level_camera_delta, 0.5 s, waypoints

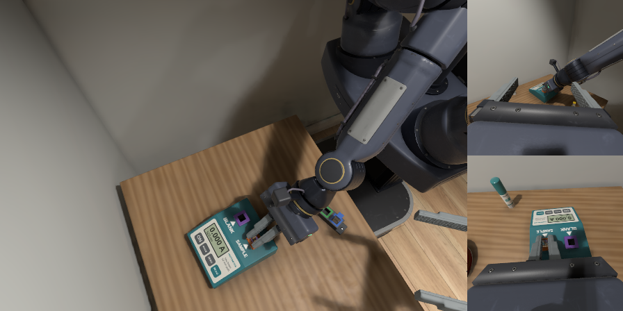R 37 665 163, -63 70 -34, -48 0 88, 11. L 272 488 95, -96 7 28, 28 9 96, 110. Camera 1539, -1 88 47, 100 1 0

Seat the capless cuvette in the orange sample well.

R500501500500500500521 L500500500500500500500
